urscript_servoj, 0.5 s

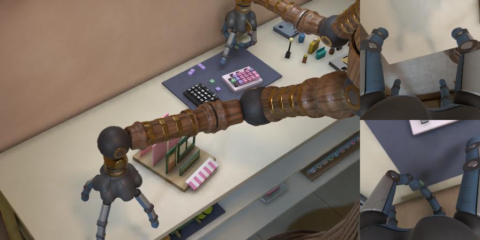R joints 62 31 -42 68 20 -91 -16, 601 -635 45, 0 0 -100, 99 -13 0, 9, tips 0 -14 163, 135 0 167, 0 14 162, -136 0 166. L joints -42 45 87 98 -45 -98 39, 630 358 157, 0 0 -100, 0 -100 0, 195, tips 0 110 179, 110 0 179, 0 -110 179, -110 0 179. Torso joints 531. Base. Camera 151 1156 1469, 25 -65 -72, -92 -39 3
servoj([1.0880, 0.5368, -0.7399, 1.1842, 0.3532, -1.5908, -0.2831]) # right
rq_move(244) # right
set_thumb([0.000, -0.014, 0.163]) # right
set_index([0.135, 0.000, 0.167]) # right
set_middle([0.000, 0.014, 0.162]) # right
set_ring([-0.136, 0.000, 0.166]) # right
servoj([-0.7396, 0.7863, 1.5149, 1.7092, -0.7928, -1.7062, 0.6804]) # left
rq_move(0) # left
set_thumb([0.000, 0.110, 0.179]) # left
set_index([0.110, 0.000, 0.179]) # left
set_middle([0.000, -0.110, 0.179]) # left
set_ring([-0.110, 0.000, 0.179]) # left
set_torso([0.531])
set_base([0.000, 0.000, 0.0000])

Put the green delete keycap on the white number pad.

servoj([1.2397, 0.4083, -0.8834, 1.4538, 0.3027, -1.7039, -0.7250]) # right
rq_move(255) # right
set_thumb([0.000, -0.011, 0.160]) # right
set_index([0.123, 0.000, 0.174]) # right
set_middle([0.000, 0.010, 0.160]) # right
set_ring([-0.122, 0.000, 0.174]) # right
set_base([0.000, 0.000, 0.0003])
